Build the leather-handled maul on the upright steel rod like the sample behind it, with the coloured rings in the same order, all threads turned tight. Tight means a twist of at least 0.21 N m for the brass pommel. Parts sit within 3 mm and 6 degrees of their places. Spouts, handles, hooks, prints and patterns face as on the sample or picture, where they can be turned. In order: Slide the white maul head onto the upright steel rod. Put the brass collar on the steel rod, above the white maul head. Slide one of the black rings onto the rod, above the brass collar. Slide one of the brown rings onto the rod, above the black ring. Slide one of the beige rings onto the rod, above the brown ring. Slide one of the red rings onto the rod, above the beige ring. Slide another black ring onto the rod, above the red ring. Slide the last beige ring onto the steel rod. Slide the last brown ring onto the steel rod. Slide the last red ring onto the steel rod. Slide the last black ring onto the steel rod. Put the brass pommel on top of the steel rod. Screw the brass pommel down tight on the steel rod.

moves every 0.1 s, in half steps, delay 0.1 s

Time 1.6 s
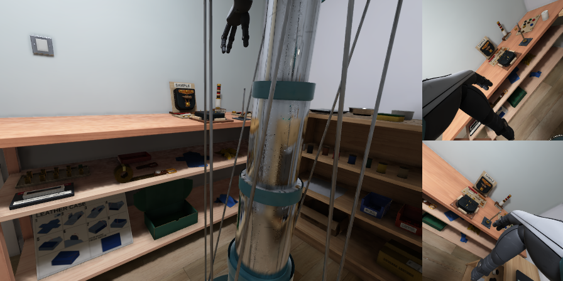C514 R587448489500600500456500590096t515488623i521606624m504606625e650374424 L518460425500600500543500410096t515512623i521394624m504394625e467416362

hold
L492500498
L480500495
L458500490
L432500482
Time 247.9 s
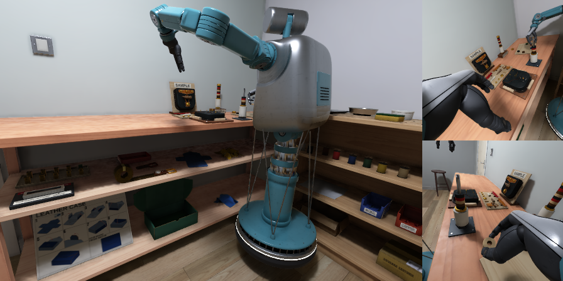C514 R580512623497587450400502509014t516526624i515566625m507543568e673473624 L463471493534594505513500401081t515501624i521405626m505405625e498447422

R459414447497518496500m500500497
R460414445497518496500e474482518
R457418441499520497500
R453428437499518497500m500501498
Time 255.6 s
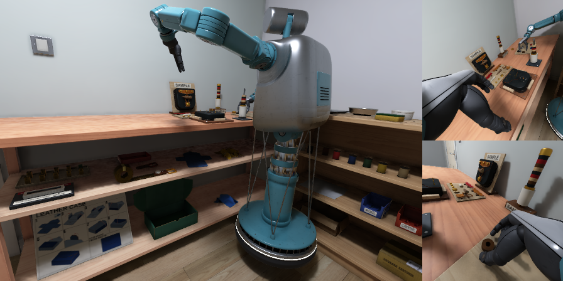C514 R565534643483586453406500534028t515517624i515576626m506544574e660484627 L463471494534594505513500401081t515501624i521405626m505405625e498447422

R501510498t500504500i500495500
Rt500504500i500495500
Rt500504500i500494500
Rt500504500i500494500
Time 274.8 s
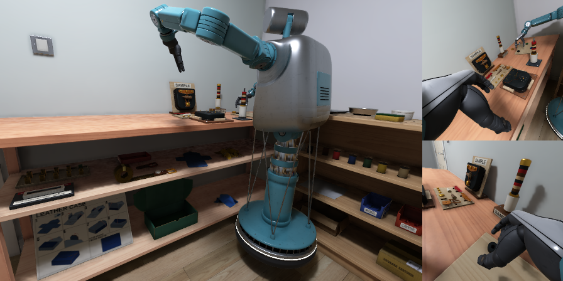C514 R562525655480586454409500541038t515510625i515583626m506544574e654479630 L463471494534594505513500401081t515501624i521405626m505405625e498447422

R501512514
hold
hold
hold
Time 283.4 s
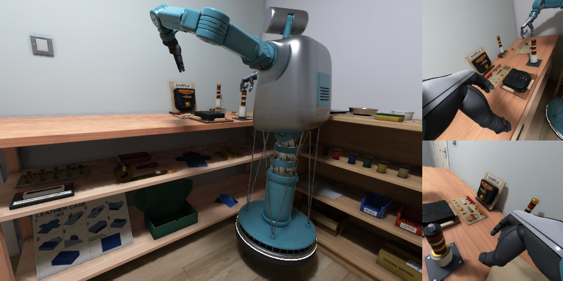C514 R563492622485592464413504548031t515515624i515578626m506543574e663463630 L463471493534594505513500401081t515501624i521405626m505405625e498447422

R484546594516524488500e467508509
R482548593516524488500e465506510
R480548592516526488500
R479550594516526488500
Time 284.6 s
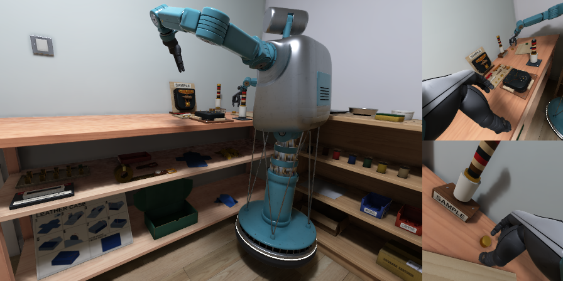C514 R555525682500600499448501586031t515515624i515578626m506543574e635473634 L463471494534594505513500401081t515501624i521405626m505405625e498447422

R498512512
R498504503
hold
hold
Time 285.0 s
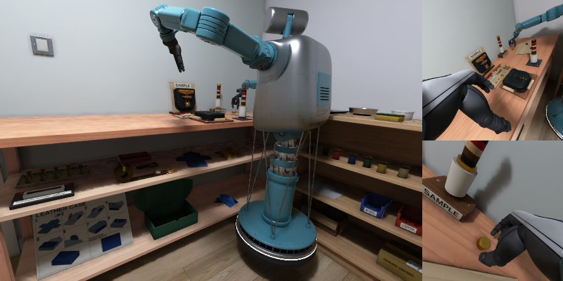C514 R554528686500600500449500586031t515515624i515578626m506543574e633474633 L463471493534594505513500401081t515501624i521405626m505405625e498447422

hold
Rt500497501i501504501m500500505
Rt500489501i503513501m499505522
Rt500480500i505520500m498527543
Rt500478498i507518498m498552543
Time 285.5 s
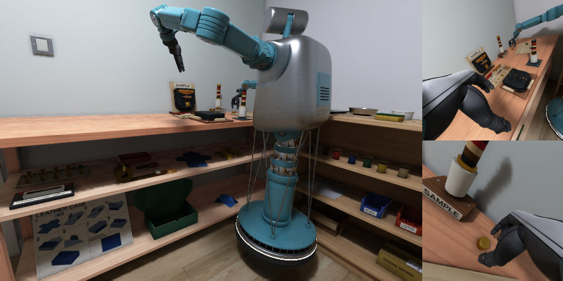C514 R554528686500600500449500586038t515511625i516584627m507543583e633474633 L463471493534594505513500401081t515501624i521405626m505405625e498447422

Rt500483498i506514498m499554526
Ri504508498m503534506
Rm502517500
hold
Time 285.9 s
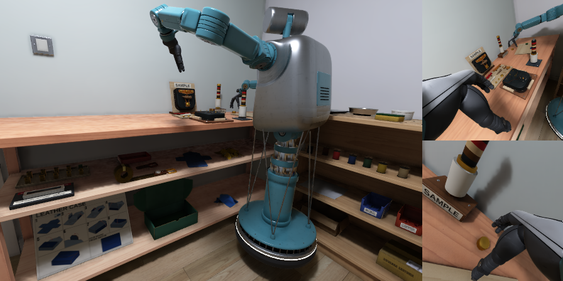C514 R554528686500600500449500586096t515488623i523605624m505599626e633474633 L463471493534594505513500401081t515501624i521405626m505405625e498447422

Rt500505501i500494501m501496500
R499506506t500510501i500488501m500488500
R496514511t500515501i500486501m500488500e487498499
R494528515t500514501i500488500m500488500
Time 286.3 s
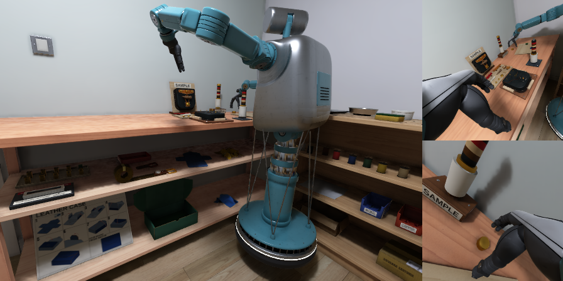C514 R554529687500600500449500586091t515493624i524599625m506599625e632475633 L463471493534594505513500401081t515501624i521405626m505405625e498447422

R494538515t500513500i500488500m500488500
R498538508t500512500i500489500m500488500
R498524503t500503500i500499500m500499500
R499510502t501507500i500497500m500497500
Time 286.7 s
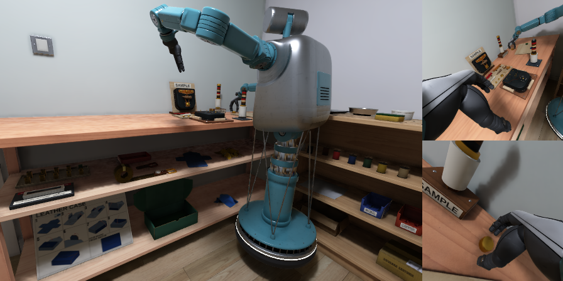C514 R553536690500600500449500586058t515510624i524583625m506584625e628477632 L463471494534594505513500401081t515501624i521405626m505405625e498447422

R500504500t500502500i500497500m500496500
Rt500499500i500499500m500499500
Rt500505499i500497499m500496499
Rt500501500i500498500m500497500
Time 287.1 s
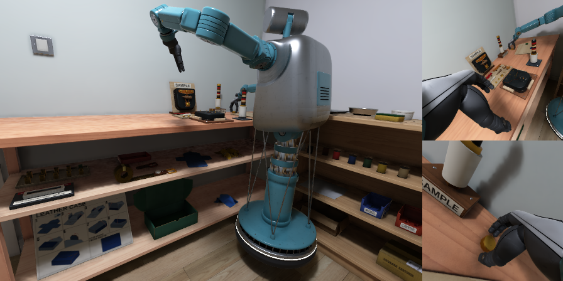C514 R553537690500600500449500586052t515514625i524580626m506581626e628477632 L463471493534594505513500401081t515501624i521405626m505405625e498447422

Rt500504500i500495500m500495500
R500502500t500504500i500495500m500495500
Ri500495500m500495500
Rt500504500i500495500m500495500
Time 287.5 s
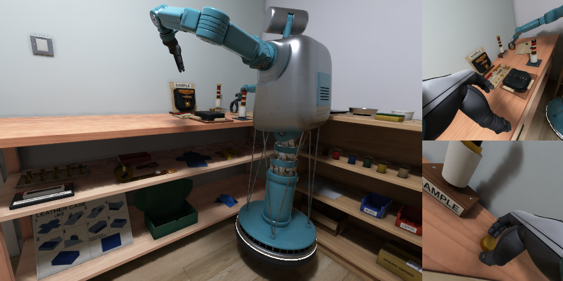C514 R553537690500600500449500586043t515518624i524576625m506576625e628477632 L463471493534594505513500401081t515501624i521405626m505405625e498447422

Rt500503500i500496500m500495500
Rt500504500i500495500m500495500
Rt500504500i500496500m500495500
Rt500504500i500496500m500495500
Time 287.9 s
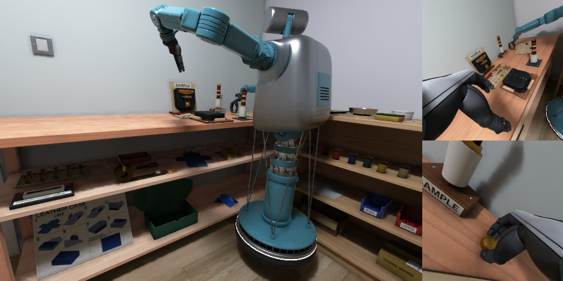C514 R553538690500600500449500586033t515522624i524570625m506569625e628477632 L463471493534594505513500401081t515501624i521405626m505405625e498447422

Rt500499500i500495500m501500500
Rt500505499i500498500m500498499
Rt501515496i499495498m500493497
Rt502520495i499493498m499491497
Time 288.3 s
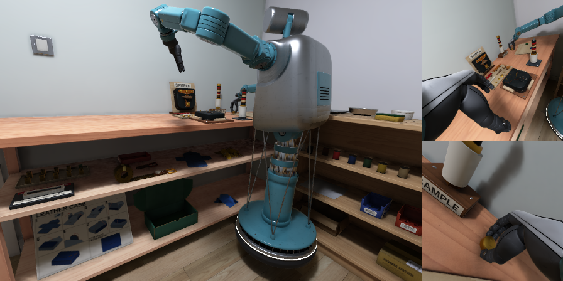C514 R553538690500600500449500586030t515522624i524566626m507568625e628477632 L463471493534594505513500401081t515501624i521405626m505405625e498447422

Ri499493498
R500498500i499492498m500491497
R500488500t501517496
R500472500
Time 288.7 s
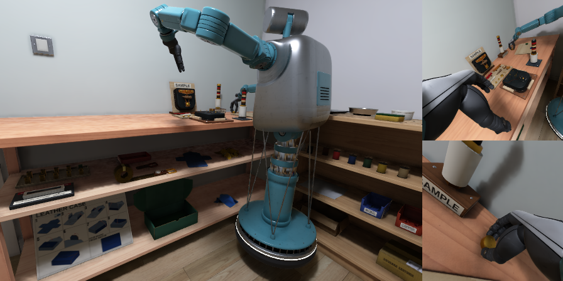C514 R553538690500600500449500586027t516525624i524566625m506567625e628477632 L463471494534594505513500401081t515501624i521405626m505405625e498447422

R499446493500496500500
R498424483500492500500
R500418468500480500500t501518495i499491498m499490497
R500428454500470500500t502521494i498490497m499489496
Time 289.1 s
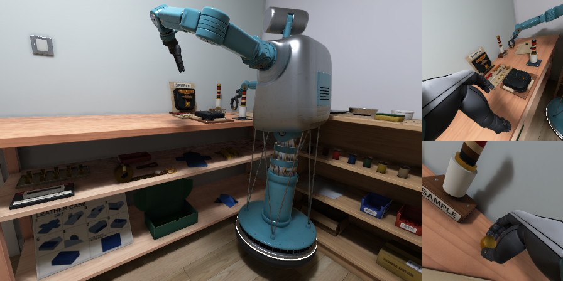C514 R553527688500600500446500584027t515525624i524566625m507567625e631473633 L463471494534594505513500401081t515501624i521405626m505405625e498447422

R501440445500464500500t502524493i498489497m499487495e540472506
R498446442500462500500t502525492e534472505
R499450440498462499500
R499454440498462499500
